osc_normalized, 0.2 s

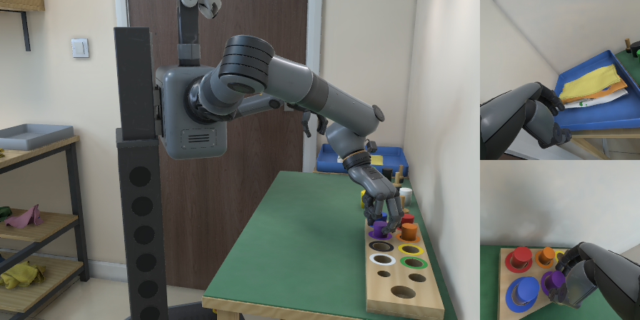R 398 -481 816, 2 -3 -100, 25 -97 4, 36, tips 17 20 123, 26 74 125, 6 72 124, -14 42 57. L 571 244 876, 17 -1 -99, -99 4 -17, 37, tips 17 -20 124, 26 -73 125, 6 -73 125, -15 -73 121. Base. Camera -157 -1297 1220, 26 93 -26, 96 -27 -1

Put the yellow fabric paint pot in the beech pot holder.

[0.000, 0.000, 0.000, 0.000, 0.000, 0.000, 0.06, 0.000, 0.000, 0.000, 0.000, 0.000, 0.000, 0.000, 0.000, 0.000, 0.000, 0.000, 0.006, 0.000, 0.000, 0.000, 0.000, 0.000, 0.000, 0.23, 0.000, 0.000, 0.000, 0.000, 0.000, 0.000, 0.000, 0.000, 0.000, 0.000, 0.000, 0.000, 0.000, 0.000, 0.000]
